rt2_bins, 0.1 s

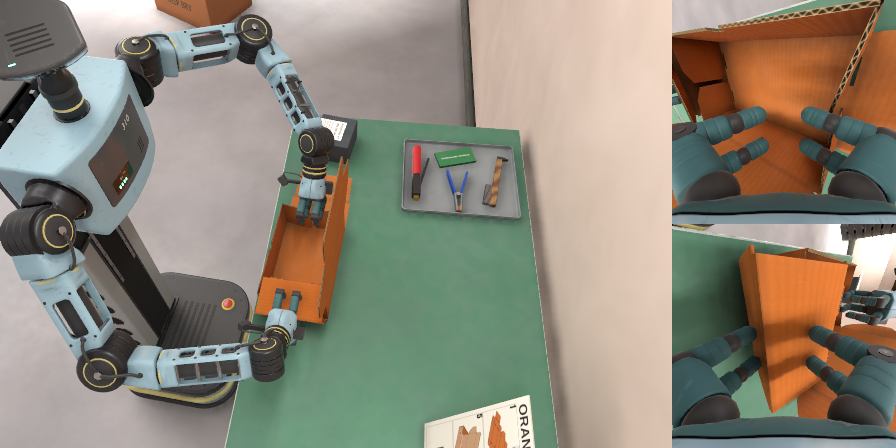R 481 -141 80, -1 80 -60, -1 60 80, 48, tips 19 -33 119, 19 31 119, -19 32 119, -19 -33 119. L 481 96 84, 1 -54 -84, 0 84 -54, 29, tips 19 22 109, 19 -23 109, -19 -23 109, -19 23 109. Base. Camera 688 -662 1220, -10 56 -82, 98 18 0

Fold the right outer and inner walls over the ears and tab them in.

0 128 135 126 110 128 128 153 128 128 128 128 128 127 128 128 128 128 128 128 128 128 128 128 128 128 177 128 128 128 128 128 128 128 128 128 128 128 128 128 128 128
